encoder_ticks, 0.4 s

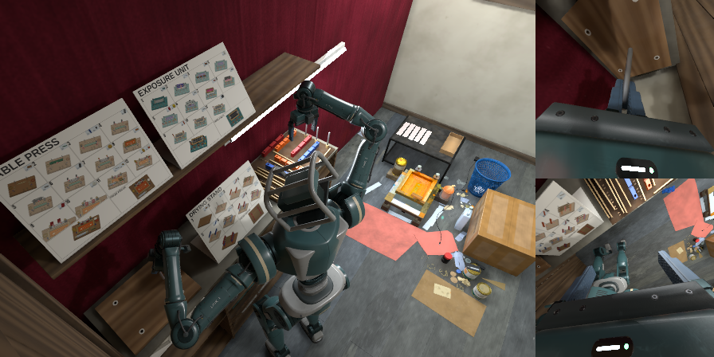R joints 163 35 -130 84 -38 108 -143, 372 -238 498, 0 0 -100, 0 -100 0, 110. L joints 109 110 -81 130 -106 111 -104, 263 527 271, 20 42 -89, -91 42 0, 9. Torso joints 426. Base. Camera -474 488 1430, 56 -36 -74, -55 -83 -1
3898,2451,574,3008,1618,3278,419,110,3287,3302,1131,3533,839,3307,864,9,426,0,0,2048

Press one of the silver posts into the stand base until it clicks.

3898,2448,575,3001,1619,3282,417,110,3147,3283,1175,3381,802,3178,771,0,424,0,0,2048
